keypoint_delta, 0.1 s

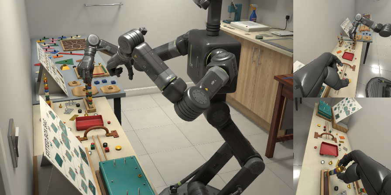R -313 642 1668, 0 100 0, -27 0 -96, 16, tips 15 30 125, 25 61 126, 6 61 126, -10 40 66, -21 40 60. L -87 451 1235, 23 92 32, 84 -2 -54, 29, tips 15 -16 124, 15 -78 125, 6 -44 74, -10 -41 66, -22 -39 59. Base. Camera 826, 0 41 91, 100 -1 0

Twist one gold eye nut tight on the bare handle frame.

R501501500496500486503500515t501508498i499496498m500497498r500500498l500500498 L500500500504500498496500503t500500500i500500500m500500500r500500500l500500500 B500500500
